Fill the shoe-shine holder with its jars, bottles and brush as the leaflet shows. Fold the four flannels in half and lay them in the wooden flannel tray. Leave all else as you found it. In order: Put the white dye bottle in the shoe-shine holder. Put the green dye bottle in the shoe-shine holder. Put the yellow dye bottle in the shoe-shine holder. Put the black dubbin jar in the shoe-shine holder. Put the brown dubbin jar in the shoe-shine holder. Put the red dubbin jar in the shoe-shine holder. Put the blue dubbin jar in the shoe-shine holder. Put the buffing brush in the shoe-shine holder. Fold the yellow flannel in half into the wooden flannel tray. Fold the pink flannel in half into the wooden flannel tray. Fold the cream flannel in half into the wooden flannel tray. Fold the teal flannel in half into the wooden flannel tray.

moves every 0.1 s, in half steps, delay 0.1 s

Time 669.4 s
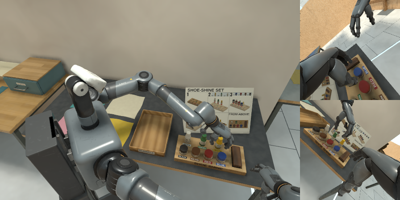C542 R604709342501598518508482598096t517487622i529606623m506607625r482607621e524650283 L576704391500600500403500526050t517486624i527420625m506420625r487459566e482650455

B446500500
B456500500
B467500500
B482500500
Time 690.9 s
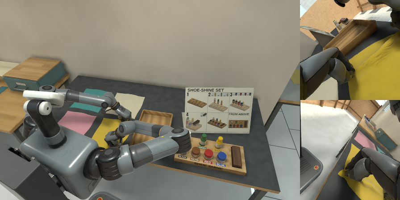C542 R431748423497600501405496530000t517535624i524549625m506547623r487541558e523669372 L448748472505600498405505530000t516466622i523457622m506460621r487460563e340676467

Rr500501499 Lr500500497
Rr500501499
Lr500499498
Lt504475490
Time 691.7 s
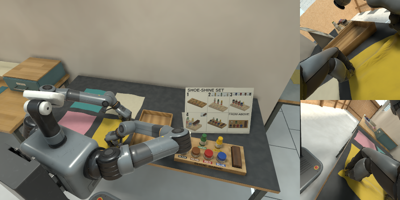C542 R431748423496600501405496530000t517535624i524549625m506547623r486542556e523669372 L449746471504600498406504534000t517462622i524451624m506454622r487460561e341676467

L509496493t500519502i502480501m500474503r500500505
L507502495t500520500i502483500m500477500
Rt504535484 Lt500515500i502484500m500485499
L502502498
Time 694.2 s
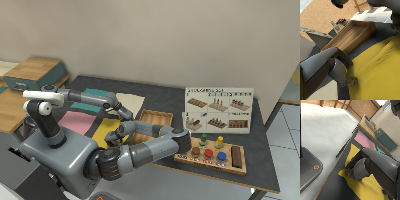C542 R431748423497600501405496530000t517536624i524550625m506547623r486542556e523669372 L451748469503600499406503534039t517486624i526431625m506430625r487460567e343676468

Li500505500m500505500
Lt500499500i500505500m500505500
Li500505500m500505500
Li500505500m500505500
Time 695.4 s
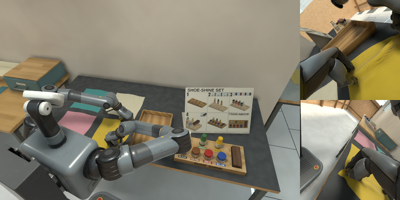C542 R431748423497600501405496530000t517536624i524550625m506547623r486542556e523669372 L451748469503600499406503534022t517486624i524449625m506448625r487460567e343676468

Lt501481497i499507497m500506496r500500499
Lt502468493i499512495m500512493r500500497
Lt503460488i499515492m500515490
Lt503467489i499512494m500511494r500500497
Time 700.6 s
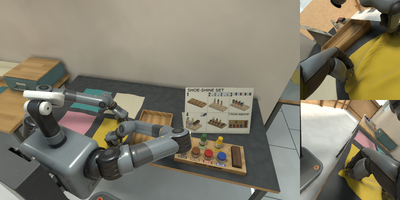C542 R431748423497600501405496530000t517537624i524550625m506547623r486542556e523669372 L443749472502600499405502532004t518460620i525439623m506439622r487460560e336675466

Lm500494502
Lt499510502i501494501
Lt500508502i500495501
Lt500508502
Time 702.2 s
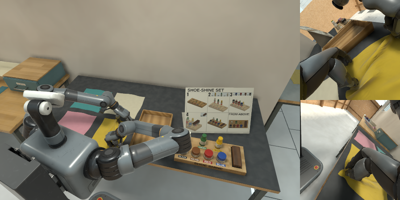C542 R431748423497600501405496530000t517537624i524550625m506547623r486542556e523669372 L445747471502600499405502532056t517490624i527417625m506418625r487460566e338675467

L500508500
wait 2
Lt500499500
L500506500t500495500i500502500m500502500
L502506500t500486499i500506500m500506499r500500498
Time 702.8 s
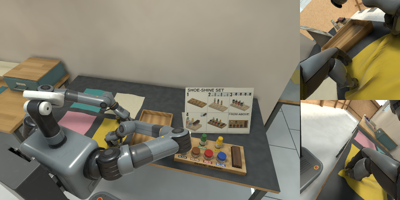C542 R431748423497600501405496530000t517537624i524550625m506547623r486542556e523669372 L445748471502600500405502532056t517490623i527417625m506418625r487460566e339675467

L504506499t501475497i499511499m500511498r500500497
L506506499t502465493i499516498m500516496
L508506499t503467491i499516497m500515496r500500497
L506504499t502481495i499513498m500512498r500500497
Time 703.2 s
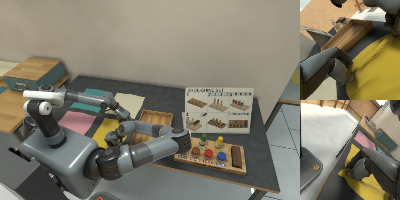C542 R431748423497600501405496530000t517537624i524550625m506547623r486542556e523669372 L447748471502600500405502532019t518465620i526429624m506431622r487460564e339675467

L504504499t500498501i499508499m500506501
L504502499t499508504i500502500m500501502r500500497
L506502499t499510504i500499501m500498502r500500499
L506502499t499512504i500496502m500495502r500500502
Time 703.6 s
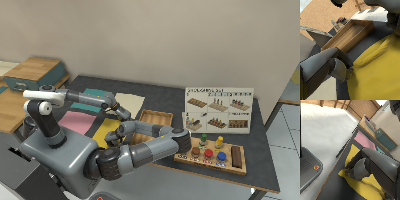C542 R431748423497600501405496530000t517537624i524550625m506547623r486542556e523669372 L448749470502600499405502532004t518459619i525439622m506439622r487460560e340676467

L506502499t499512503i500494502m500495502r500500506
L506502499t499512503m500495502
Lt499512503i501494502m500496502r500500504
Lt498511502m500496501
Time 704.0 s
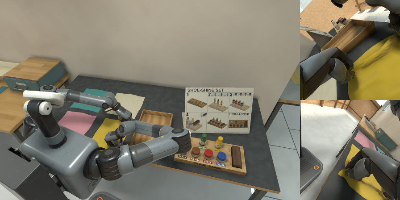C542 R431748423497600501405496530000t517537624i524550625m506547623r486542556e523669372 L449748470502600499405502532017t518468622i525435624m506434624r487460565e341676467

L500506502t498510502i500496501
Lm500497501
Lt499508502
Lt499508501
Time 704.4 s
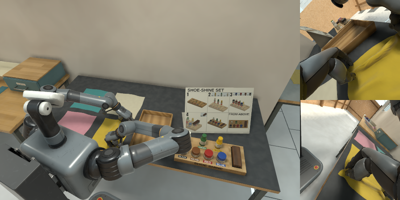C542 R431748423497600501405496530000t517537624i524550625m506547623r486542556e523669372 L449748470502600499405502532025t517473623i525431625m506432625r487460566e342676467

Lt498508501
Lt498506501i500501500m500501500
Lt499498501i499506500m500506500
L496506503t499497500
Lt499495500i499507500m500506500
Lt499494499i499507499m500506499
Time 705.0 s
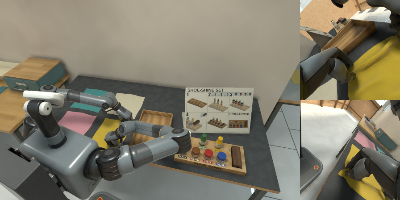C542 R431748423497600501405496530000t517537624i524550625m506547623r486542556e523669372 L449748470502600500405502532021t517472624i525435625m506435625r487460566e342676467

Li499507499m500506499
Lt499497499i499507499m500506499
Lt499500500m500505500
L502506500i500504500m500505500
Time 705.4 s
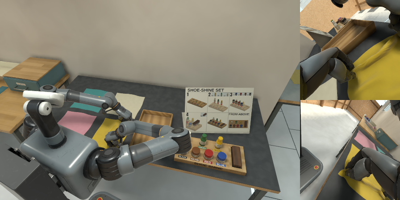C542 R431748423497600501405497530000t517537624i524550625m506547623r486542556e523669372 L449748470502600500405502532011t517470624i524442624m506442624r487460566e341676467

Li500504500m500505500
Li500504500m500505500
Li500505500m500505500
Li500505500m500505500
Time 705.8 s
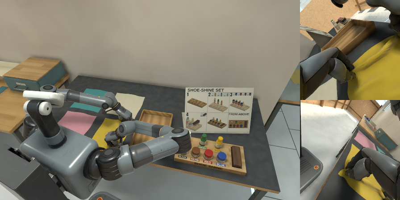C542 R431748423497600501405496530000t517537624i524550625m506547623r486542556e523669372 L449748470502600500405502532007t517470624i524447625m506447625r487460566e342676467

Lt500497500i500503500m500501500
Lt501483495i499506497m500506496r500500499
Lt503471490i499512495m500511493r500500497
Lt504464485i499515493m500515491
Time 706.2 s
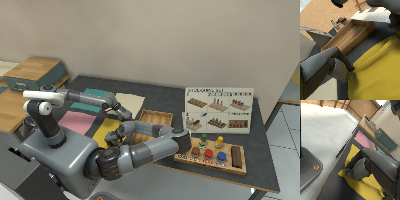C542 R431748423497600501405496530000t517537624i524550625m506547623r486542556e523669372 L449748470502600500405502532002t517469624i524452624m506451624r487460566e342676467

Lt504469486i499515493m500512493r500500497
Lt504469486i499516493m500511494r500500497
Lt504469486m500510494
Li499517492m500511494r500500497
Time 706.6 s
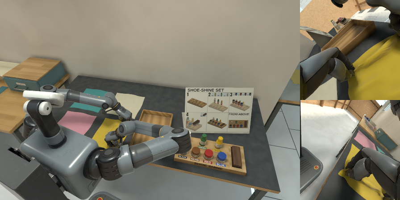C542 R431748423497600501405497530000t517537624i524550625m506547623r486542556e523669372 L449748470502600500405502532000t516464623i524451624m506456622r487460563e342676467

Lt505468485r500500497
R498502500 L500504500
R498494500 L498496500t505467485i499517492r500499498
R498482500 L498484502500498500500r500499498
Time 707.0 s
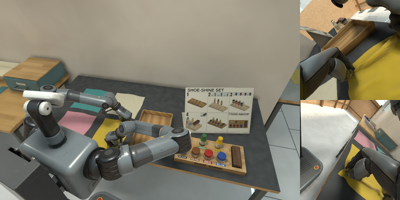C542 R431748423497600501405496530000t517537624i524550625m506547623r486542556e523669372 L449748470502600500405502532000t516464623i524452624m506457622r487460559e342676467

R498468502500498500500 L496470503e496478501
R498460500 L496460501500496500500m500511493r500499499
R500458500500498500500 L494456499
R500458500500498500500 L492458501500498500500r500498499
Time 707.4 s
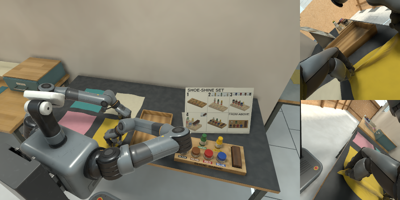C542 R431742423497600501405496529000t517537624i524550625m506547623r486542556e524666371 L449742470502600499405502530000t516463623i524453624m506457623r487459557e340672467

R498458500 L492458503500498500500
R498458502500498500500 L492458501500498500500
R500462500 L490462502500498500500
R500468500500498500500 L490468502500498500500
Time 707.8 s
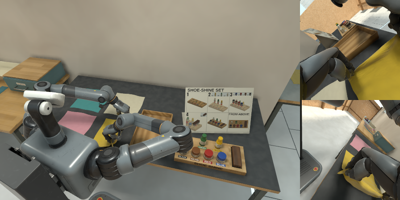C542 R431733424497600501404496528000t517537624i524550625m506547623r486542556e524662369 L447733471502600499404502529000t516463623i524453624m506457623r486457556e337668467

R500474500 L492476501
R500482500 L494482501
hold
R500498500 L500496500
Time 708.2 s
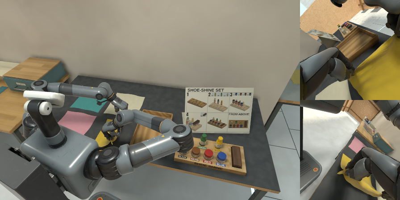C542 R431727423497600501404496527000t517537624i524550625m506547623r486542556e524659368 L445727471502600500404502528000t516463623i524453624m506457623r486457556e335666466

hold
L500500500500498500500
hold
hold
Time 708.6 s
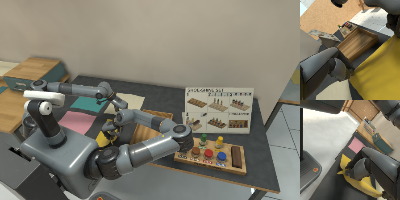C542 R431727423496600501404496527000t517537624i524550625m506547623r486542556e524659368 L445727471502600499404502527000t516463623i524453624m506457623r486457556e334666466

hold
hold
hold
hold
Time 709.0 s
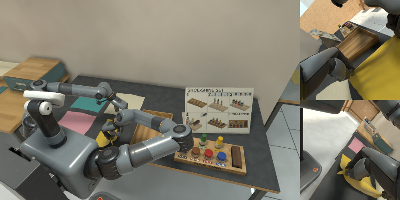C542 R431727423496600501404496527000t517537624i524550625m506547623r486542556e524659368 L445727471502600499404502527000t516463623i524453624m506457623r486457556e334666466

R500482500 L498484500
R500466500 L496466501
R500452500 L496452501e495474497
R498442500 L496442501
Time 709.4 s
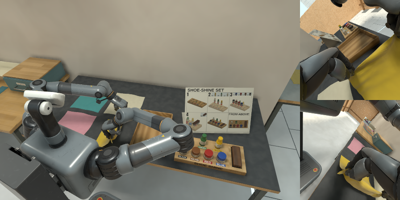C542 R431724424497600501404496527000t517537624i524550625m506547623r486542556e524658367 L445723471502600499404502527000t516463623i524453624m506457623r486457556e334664465

R500438500 L498438500
R500440500500498500500 L498442500
R502440502 L502440502
R506438501 L506438501
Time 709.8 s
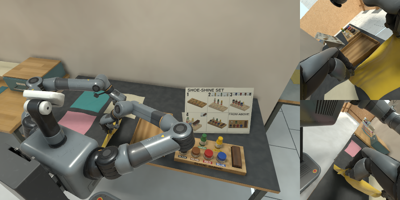C542 R431711424497600501404496527000t517537624i524550625m506547623r486542556e524653365 L444711471502600500404502527000t516463623i524453624m506457623r486457556e333659465

R514434500 L514436500
R522434501 L522434501500500502500e527474504
R530442499 L531442501e533474505
R536450500 L538450500
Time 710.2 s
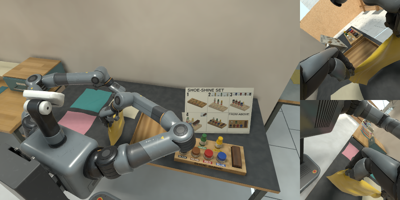C542 R434697424497600501404496526000t517537624i524550625m506547623r486542556e524648361 L447697471502600499404502527000t516463623i524453624m506457623r486457556e336654465

R540466500 L541466502
R542480499 L543478501
R547488501 L547488501
R553490502 L553492500
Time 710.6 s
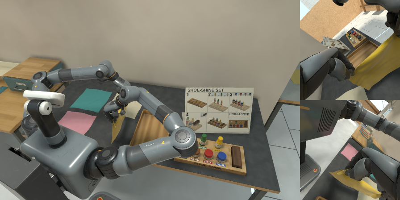C542 R442689424496600501404496526000t517537624i524550625m506547623r486542556e524647354 L455689471502600499404502527000t516463623i524453624m506457623r486457556e345652466

R559494501 L559494501
R563494500 L563494502
R567494500 L567494500e562492498
R569496499 L569496499
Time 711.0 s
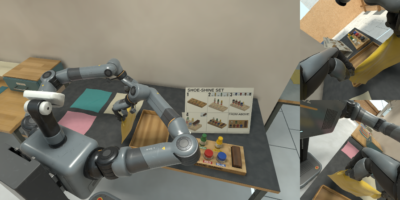C542 R455687424496600501404496526000t517537624i524550625m506547623r486542556e525648346 L468687472501600499404502527000t516463623i524453624m506457623r486457556e357652468

R569498499 L569496499
R567498500 L566498498
R564498498 L564498498
R562500498 L562500498
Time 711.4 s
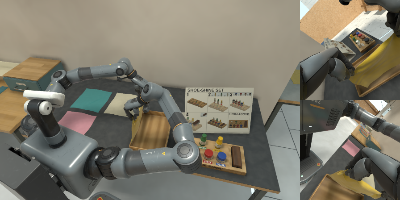C542 R470686424496600501404496526000t517537624i524550625m506547623r486542556e524648339 L483687471501600499404501527000t516463623i524453624m506457623r486457556e372651466

R564502498 L564502498
R566504498 L566502498e566498471
R566506496 L566504498
R562508496 L564506496
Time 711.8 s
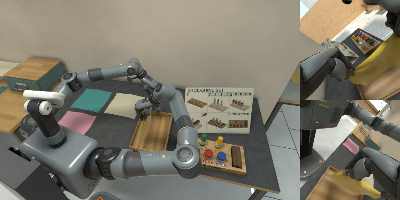C542 R484687424496600501404496526000t517537624i524550625m506547623r486542556e524649335 L497687471501600499404501527000t516463623i524453624m506457623r486457556e387652461

R556508495 L556510495
R548512495 L548512497
R536522496 L538522496
R528534496498500498500e500498498 L528534496
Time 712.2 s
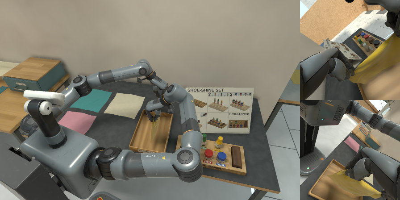C542 R496689423496600502404496526000t517537624i524550625m506547623r486542556e523650333 L509689470501600499404501527000t516463623i524453624m506457623r486457556e402654453

R520534499 L520536499
R512526500 L512528500
R504516499 L506514499
hold
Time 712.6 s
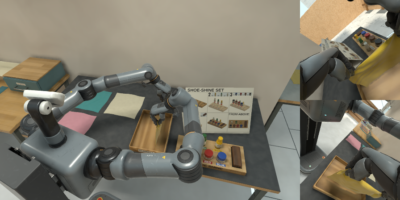C542 R501696422497600500404497526000t517537624i524550625m506547623r486542556e524650333 L514696470501600499404501527000t516463623i524453624m506457623r486457556e408657449

hold
L498498498
hold
hold
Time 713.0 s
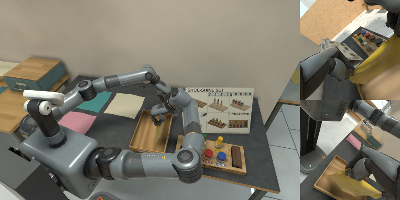C542 R501696422497600501404497527000t517537624i524550625m506547623r486542556e524650333 L514696469502600499404502527000t516463623i524453624m506457623r486457556e408657449

hold
L500500500
hold
hold
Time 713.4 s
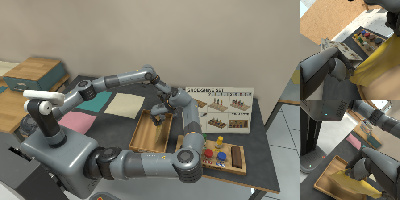C542 R501696422497600501404497527000t517537624i524550625m506547623r486542556e524650333 L514696470502600499404502527000t516463623i524453624m506457623r486457556e408657449

hold
hold
hold
hold
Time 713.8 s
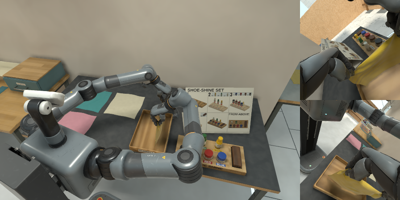C542 R501696422497600501404497527000t517537624i524550625m506547623r486542556e524650333 L514696470502600499404502527000t516463623i524453624m506457623r486457556e408657449

hold
hold
hold
hold
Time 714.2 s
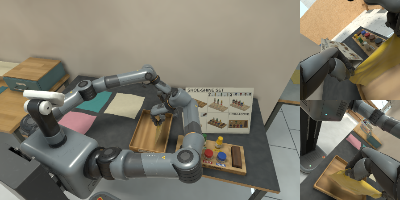C542 R501696422497600501404497527000t517537624i524550625m506547623r486542556e524650333 L514696469502600499404502527000t516463623i524453624m506457623r486457556e408657449

hold
hold
hold
hold
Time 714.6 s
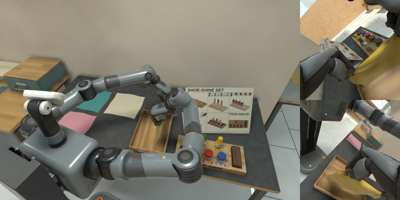C542 R501696422497600501404497527000t517537624i524550625m506547623r486542556e524650333 L514696469502600499404502527000t516463623i524453624m506457623r486457556e408657449

hold
R512502498 L514500498
R524504496 L526500498
R529508493 L532502495502500498500
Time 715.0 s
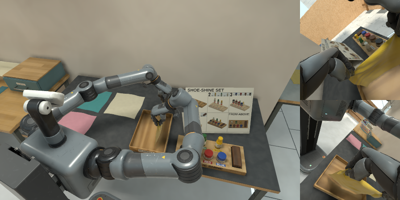C542 R502697422497600500404497526000t517537624i524550625m506547623r486542556e524650333 L516696469502600499404502527000t516463623i524453624m506457623r486457556e409657447

R527510494 L523504494e551498435
R514506498 L510504498500500500500e532500448
Le513502478
hold
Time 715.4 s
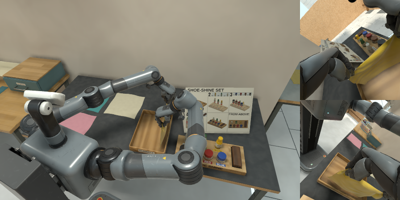C542 R507698421497600501404496527000t517537624i524550625m506547623r486542556e524651332 L520697468502600499404502527000t516463623i524453624m506457623r486457556e419657435

R498502500
hold
Le488504516
hold
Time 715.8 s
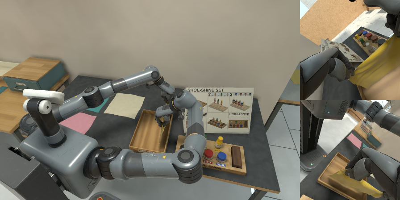C542 R507698421497600501404497527000t517537624i524550625m506547623r486542556e524650333 L520698469502600499404502527000t516463623i524453624m506457623r486457556e419657435

hold
L498500500
hold
hold
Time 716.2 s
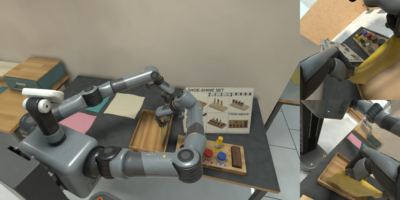C542 R507698421497600501404497527000t517537624i524550625m506547623r486542556e524649332 L520698469502600499404502527000t516463623i524453624m506457623r486457556e418658437

hold
hold
hold
hold
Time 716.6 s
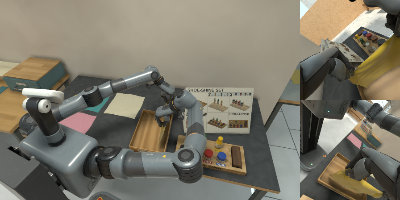C542 R507698421497600501404497527000t517537624i524550625m506547623r486542556e524649333 L520698469502600499404502527000t516463623i524453624m506457623r486457556e418658437

hold
hold
hold
hold
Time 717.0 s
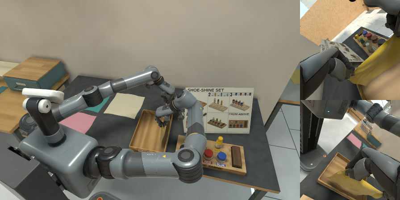C542 R507698421497600501404497527000t517537624i524550625m506547623r486542556e524649333 L520698469502600499404502527000t516463623i524453624m506457623r486457556e418658437

hold
hold
hold
hold
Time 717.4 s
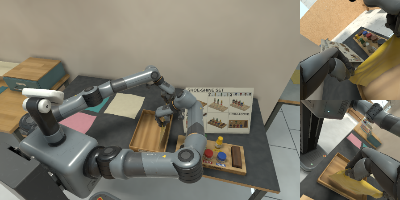C542 R507698421497600501404497527000t517537624i524550625m506547623r486542556e524649333 L520698469502600499404502527000t516463623i524453624m506457623r486457556e418658437

hold
hold
hold
hold
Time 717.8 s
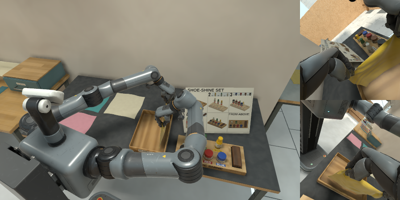C542 R507698421497600501404497527000t517537624i524550625m506547623r486542556e524649333 L520698469502600499404502527000t516463623i524453624m506457623r486457556e418658437

hold
hold
hold
hold
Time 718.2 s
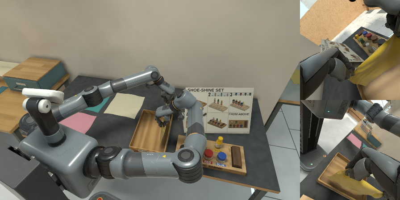C542 R507698421497600501404497527000t517537624i524550625m506547623r486542556e524649333 L520698469502600499404502527000t516463623i524453624m506457623r486457556e418658437

L498502500
R498508500 L498508500
R494514501 L494514501
R488518502 L490516502
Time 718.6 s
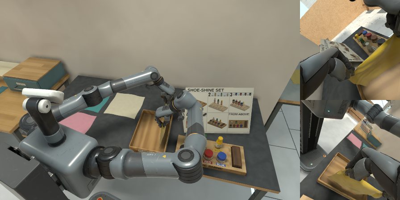C542 R507699421497600501404497527000t517537624i524550625m506547623r486542556e524649333 L519699469502600499404502527000t516463623i524453624m506457623r486457556e417659438

R483516505 L483518505
R475514506 L474514504
R471510507 L471512507
R471510507 L471512507
